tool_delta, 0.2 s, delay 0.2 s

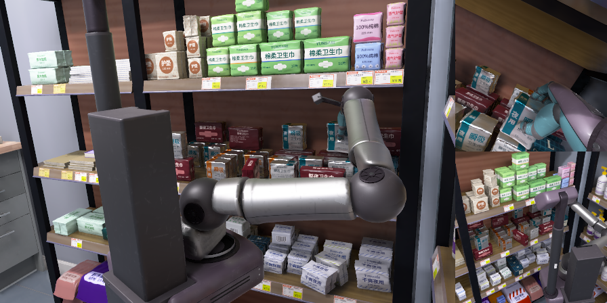R 346 245 1140, -3 84 54, 39 -48 78, 38, tips 15 17 125, 21 70 125, 4 69 125, -13 65 122, -27 66 109. Base. Camera 1330, -2 25 97, 100 7 0

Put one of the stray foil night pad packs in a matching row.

R542502511500503499485t500506500i500499500m500498500r500498500l500500500 B500500500
